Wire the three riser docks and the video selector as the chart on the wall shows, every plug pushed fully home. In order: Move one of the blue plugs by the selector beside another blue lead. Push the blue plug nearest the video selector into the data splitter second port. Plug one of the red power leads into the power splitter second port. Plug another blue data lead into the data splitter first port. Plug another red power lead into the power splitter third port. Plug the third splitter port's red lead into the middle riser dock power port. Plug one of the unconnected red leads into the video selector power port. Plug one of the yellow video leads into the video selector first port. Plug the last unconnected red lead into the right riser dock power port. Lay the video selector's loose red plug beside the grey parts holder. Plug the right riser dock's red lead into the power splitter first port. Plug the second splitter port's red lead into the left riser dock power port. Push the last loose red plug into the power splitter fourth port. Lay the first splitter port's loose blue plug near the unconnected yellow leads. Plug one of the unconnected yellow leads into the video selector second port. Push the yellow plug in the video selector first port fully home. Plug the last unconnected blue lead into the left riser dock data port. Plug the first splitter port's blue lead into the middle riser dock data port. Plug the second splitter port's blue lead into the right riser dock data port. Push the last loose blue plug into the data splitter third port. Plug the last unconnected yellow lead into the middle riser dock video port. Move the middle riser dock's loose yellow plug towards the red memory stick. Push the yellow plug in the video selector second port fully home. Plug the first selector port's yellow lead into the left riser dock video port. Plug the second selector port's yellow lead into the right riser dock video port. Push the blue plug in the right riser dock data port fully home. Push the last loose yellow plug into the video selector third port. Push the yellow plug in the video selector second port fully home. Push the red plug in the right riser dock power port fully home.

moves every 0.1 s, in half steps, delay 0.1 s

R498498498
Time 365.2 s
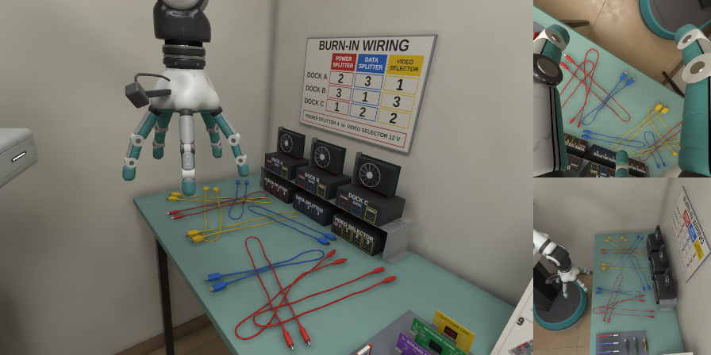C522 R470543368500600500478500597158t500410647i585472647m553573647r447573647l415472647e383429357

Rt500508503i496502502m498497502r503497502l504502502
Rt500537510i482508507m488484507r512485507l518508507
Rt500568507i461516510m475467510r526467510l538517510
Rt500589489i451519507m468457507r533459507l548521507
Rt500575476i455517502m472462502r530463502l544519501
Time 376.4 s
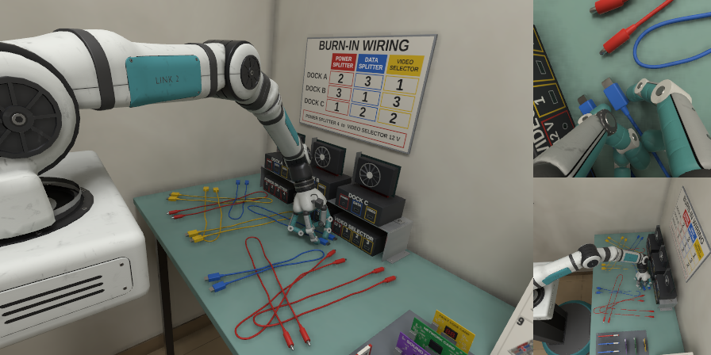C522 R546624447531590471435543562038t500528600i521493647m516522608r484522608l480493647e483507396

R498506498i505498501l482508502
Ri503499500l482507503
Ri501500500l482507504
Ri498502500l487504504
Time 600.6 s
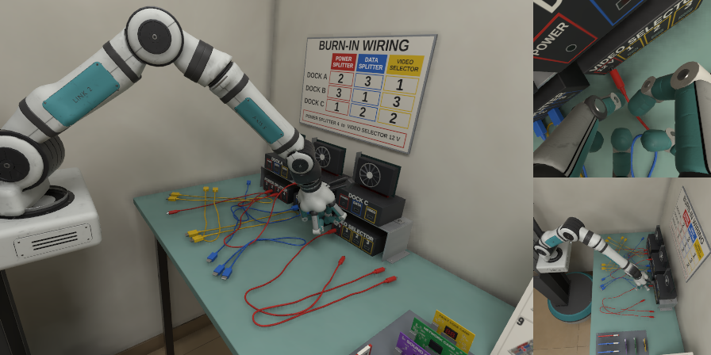C522 R549612449540587527428548450014t500497648i522492614m516522608r492511607l474492608e446495413

Ri503499497r497505499
Ri501499497r497504499
Rr498503500
hold
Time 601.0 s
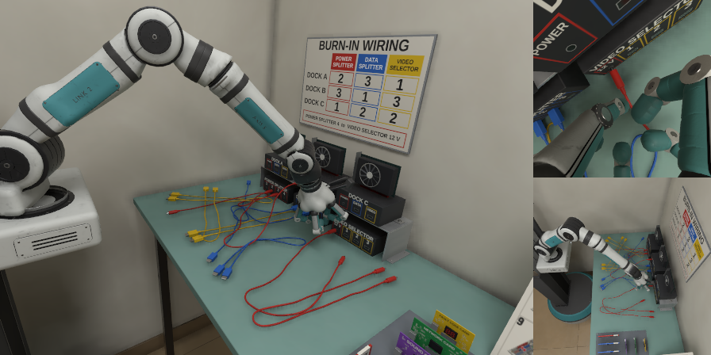C522 R549612449540587527428548450019t500500646i525491609m516522608r485520608l474492608e446495413

Rt500511490i494502502l507502502
Rt500519482
Rt500518481i494503502l507502502
Rt500513482i493503502l507502502
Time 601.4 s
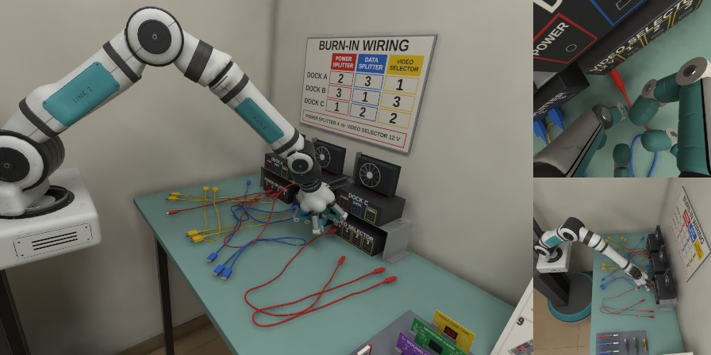C522 R549612449540587527428548450030t500515633i521493611m516522608r484521608l479494610e446495413

Rt500509483i493502502l507502502
Rt500506483i493502501l507502501
Rt500504483i493502501l507502501
Rt500503486i493502501l507502501
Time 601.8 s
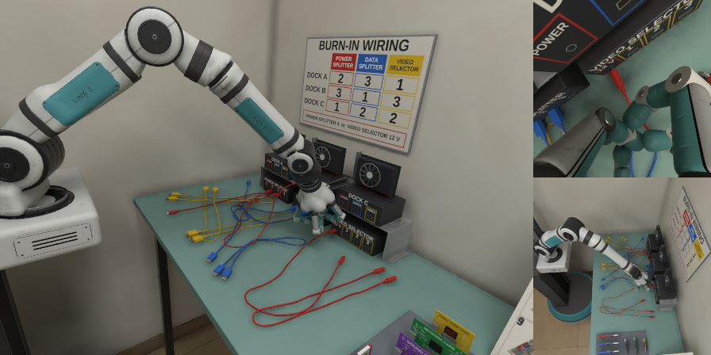C522 R549612449540587527428548450037t500526612i514496613m516522608r484521608l487496612e446495413

Ri493502501l507502501
Rt500500497i493502500l507502500
Ri493502500l507502500
Ri493502500l507502500
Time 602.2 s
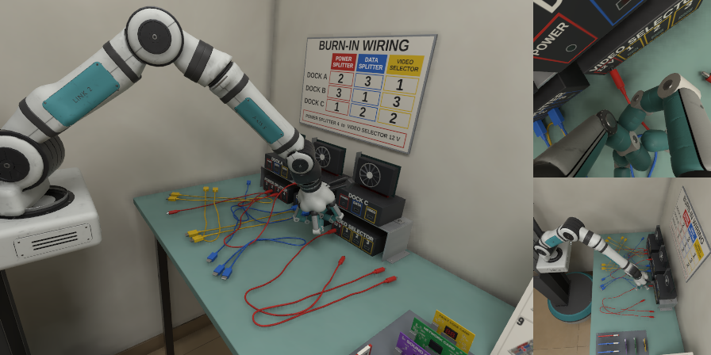C522 R549612449540587527428548450039t500528599i508498617m516522608r484522608l492498616e446495413

Ri493502500l507502500
Ri492501500l508502500
Ri494500501l506501501
Ri495500502l505500502
Ri497499502l504500502
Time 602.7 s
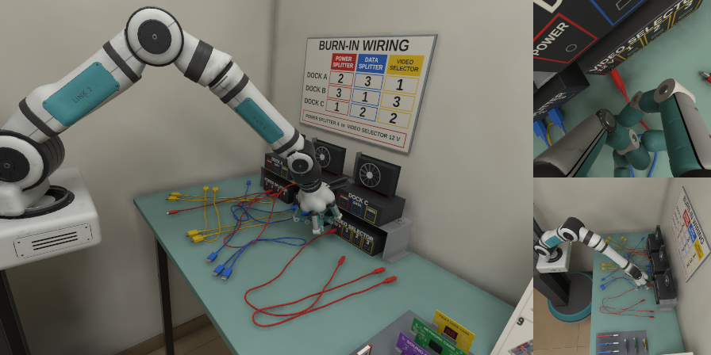C522 R549612449540587527428548450039t500528600i506499627m516522608r484522608l494499626e446495413

Ri498499503l503500503
Ri498499503l502500503
Ri499499503l501499504
Ri500499504l500499504
Ri501499504l499499504
Ri501499504l498499504
Ri502499504l497499505
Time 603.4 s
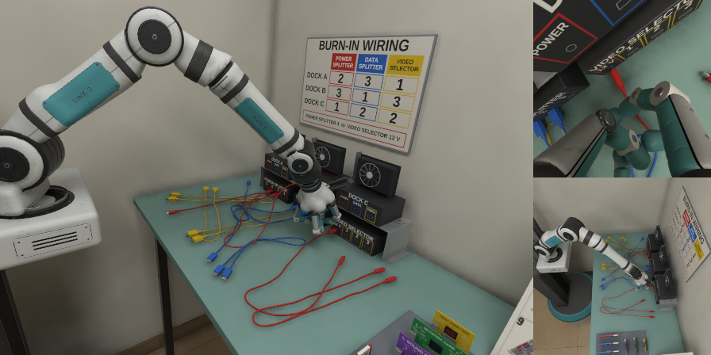C522 R549612449540587527428548450038t500528600i509497637m516522608r484522608l492497636e446495413

Ri503499504l497499504
Ri503499504l497499504
Ri503499504l497499504
Ri503499504l497499504
Ri504499504l496499504
Ri504499504l496499504
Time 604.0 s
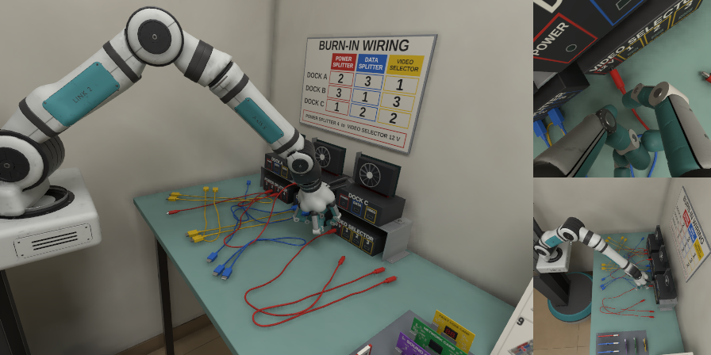C522 R549612449540587527428548450038t500528601i514495644m516522608r484522608l486495643e446495413

Ri503499503
Rl498499502
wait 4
R504522504
R511546509
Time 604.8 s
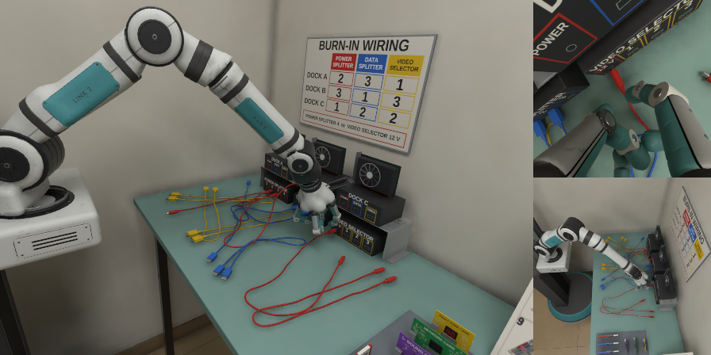C522 R550612449540587528428549450039t500528600i517494647m516522608r484522608l483494647e447496413

R511546507
R506528502
R502514500
R500510500
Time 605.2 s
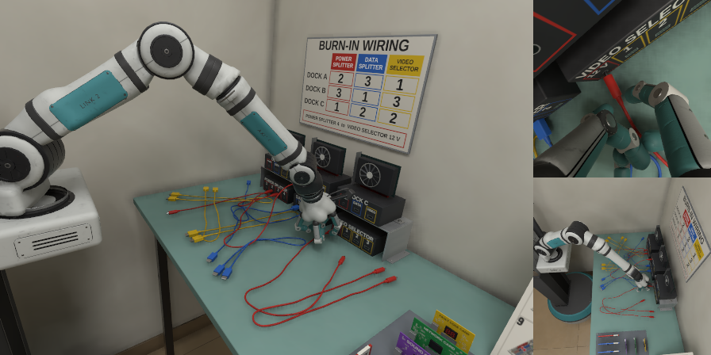C522 R552621451540588527428548450038t500528600i517494647m516522608r484522608l483494647e451501414

hold
R498500500
hold
hold
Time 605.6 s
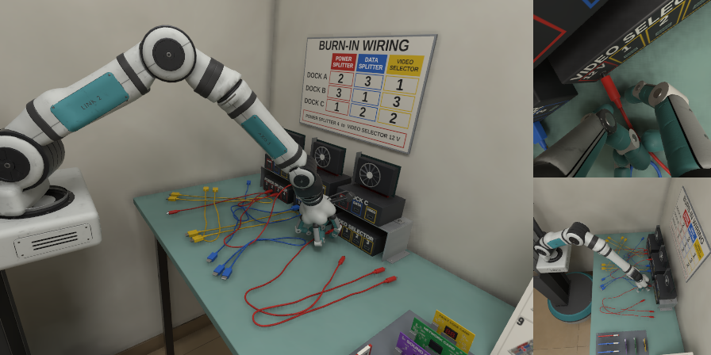C522 R552622451540587527428548450039t500528600i517494647m516522608r484522608l483494647e451502414

Ri491503499l509503499
Ri490503499
Ri489503498l510504498
Ri492502497l508503497
Ri493502497l508503497
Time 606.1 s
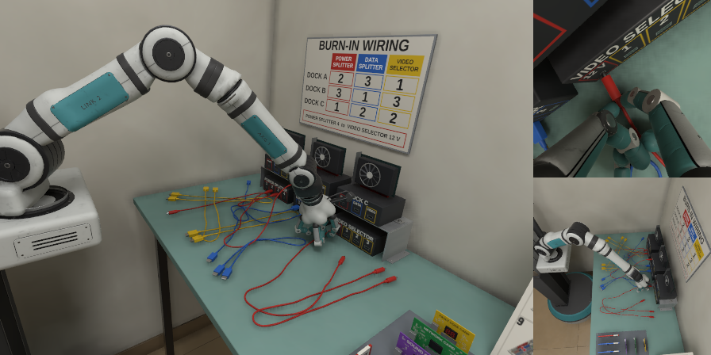C522 R552622451540587527428548450038t500528600i509497646m516522608r484522608l490497646e451502414

Ri489503494l512503494
Ri485504491l515504492
Ri482504488l517504490
Ri481503487l519504487
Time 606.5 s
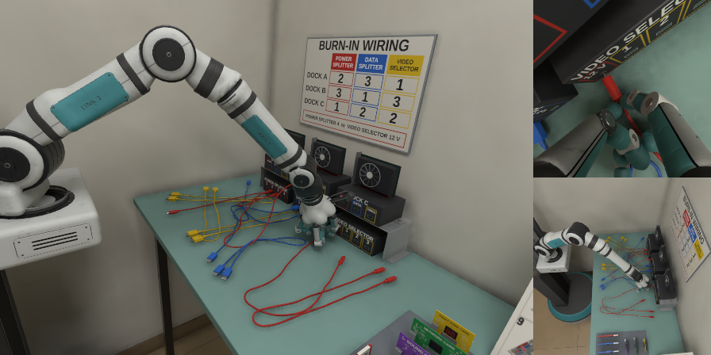C522 R552622451540587528428549450039t500528600i509499647m516522608r484522608l492498646e451502414

Ri480502487l519503487
hold
hold
R504496502
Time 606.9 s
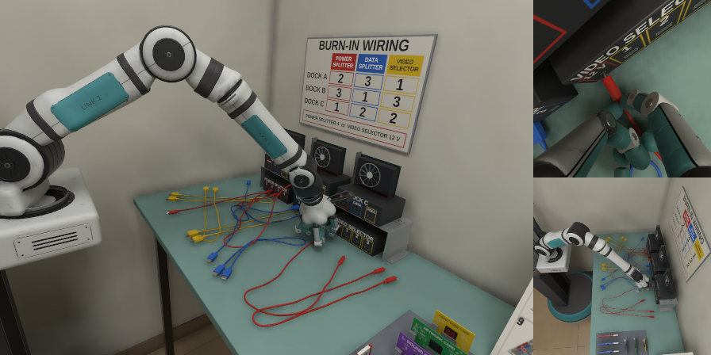C522 R552622451540587528428549450038t500528600i509499647m516522608r484522608l493499646e451502414

R510494503
R515494507
R517494509
R517494513
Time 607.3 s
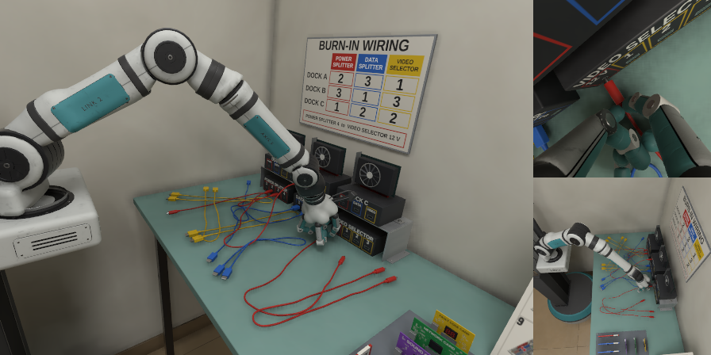C522 R554622452539588527428548450039t500528600i508504645m516522608r484522608l492504645e452504415

R517494513
R515492511i494490499l505490499
Ri492487498l506486498
Ri491487497
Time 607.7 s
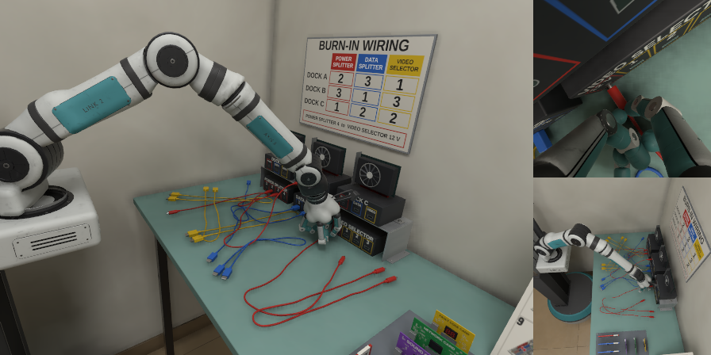C522 R555622453539588527427547450038t500528600i508507644m516522608r484522608l492506644e453505415

Ri490488496l508487497
Ri489488496l510488497
R510490505i488489495l512489497
R512488503
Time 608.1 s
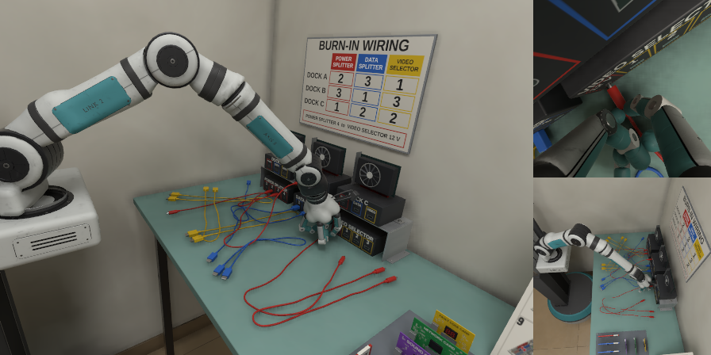C522 R555622453539588527427547450039t500528600i508505644m516522608r484522608l492505644e453505415

R512488505
hold
R513490507
hold
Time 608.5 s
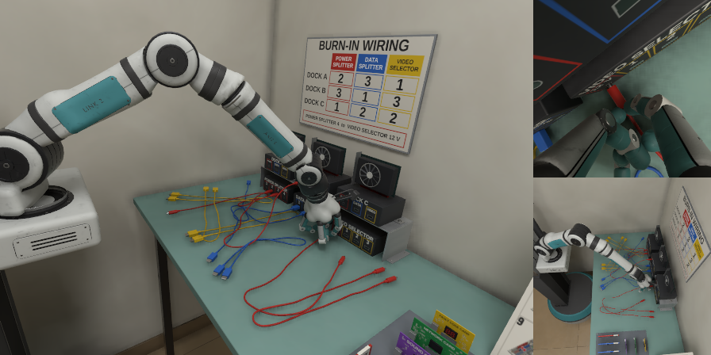C522 R555622452538588527427547450038t500528600i509505644m516522608r484522608l493505644e453505415

hold
hold
R509492507
hold
R511492507
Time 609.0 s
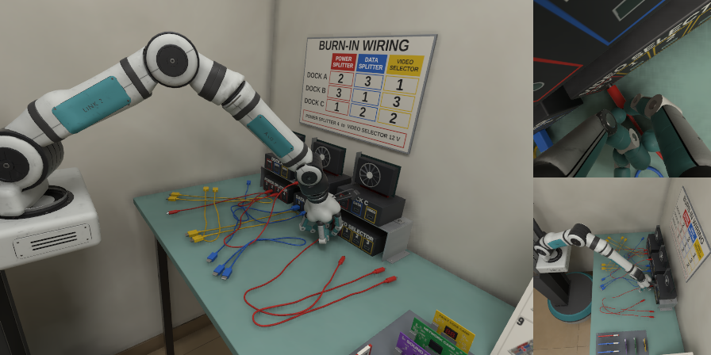C522 R555622453539588527427547450039t500528600i509505644m516522608r484522608l493505645e453504415

R513492507
hold
hold
hold
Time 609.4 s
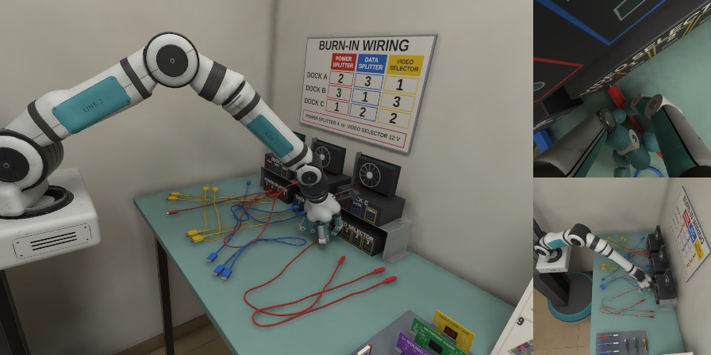C522 R555622453538588527427547450038t500528600i509505644m516522608r484522608l493505645e453505415

R511490507
R511488507
hold
R513490509
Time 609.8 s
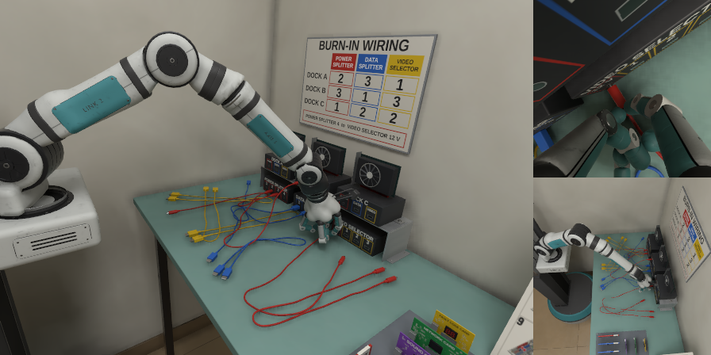C522 R555621453539588527427547450039t500528600i509505645m516522608r484522608l493505645e452504415

hold
hold
hold
hold
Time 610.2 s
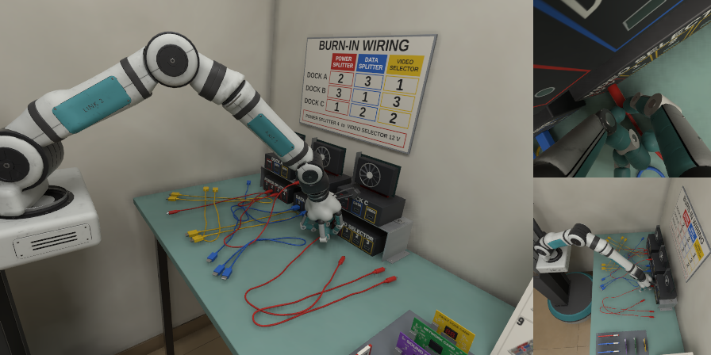C522 R556621453539588527427547450039t500528600i509503645m516522608r484522608l493504645e453505415

R500496500
R494496496
R496496496
hold
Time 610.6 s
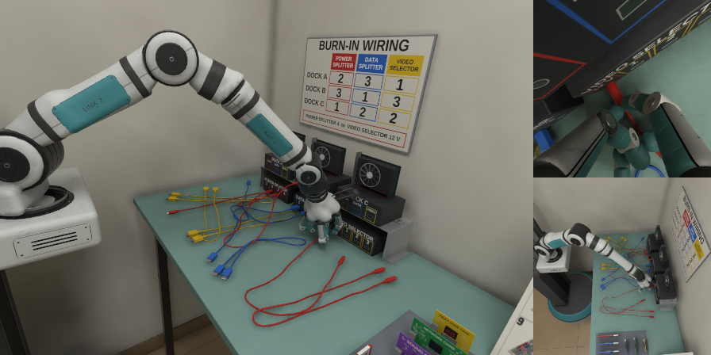C522 R555621452539588527428548450038t500528600i509499646m516522608r484522608l493499646e452503415

hold
hold
Ri509497501l491497501
hold
R502494502i509497500l491497501
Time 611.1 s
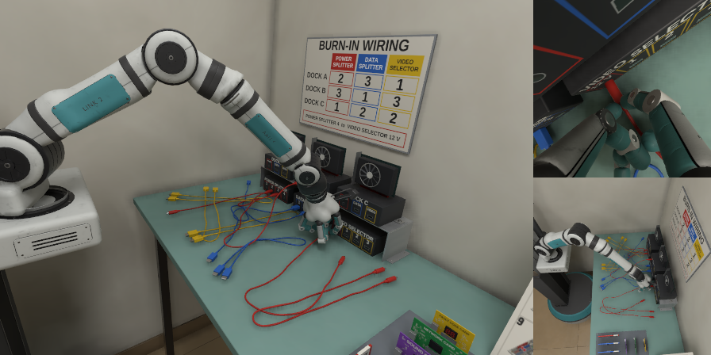C522 R555621452540588527428548450038t500528600i513496646m516522608r484522608l488497646e452503415

Ri509497500l491497500
Ri508497500l491497500
hold
Ri503499501
